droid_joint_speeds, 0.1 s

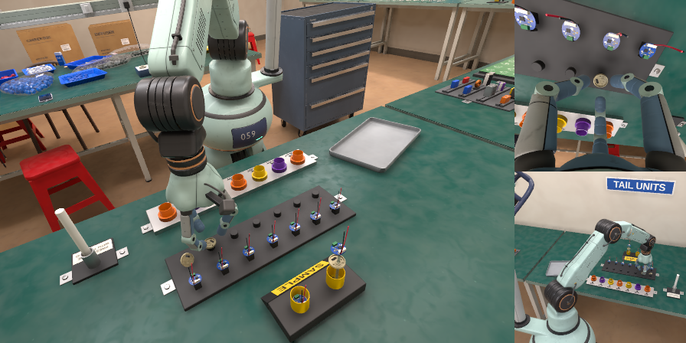R joints 35 43 76 7 53 70, 473 -351 51, 1 0 -100, -33 -94 0, 34, tips 0 -25 146, 22 12 147, -21 13 147. Torso joints 227. Base. Camera 853 -441 439, -72 40 -57, 54 84 -9

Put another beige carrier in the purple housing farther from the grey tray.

[-0.01, 0.07, 0.00, 0.01, -0.07, 0.00, 0.76, 0.000, 0.000, 0.000, 0.000, 0.000, 0.000, 0.000, 0.000, 0.000, 0.000, 0.000, 0.000, 0.00]
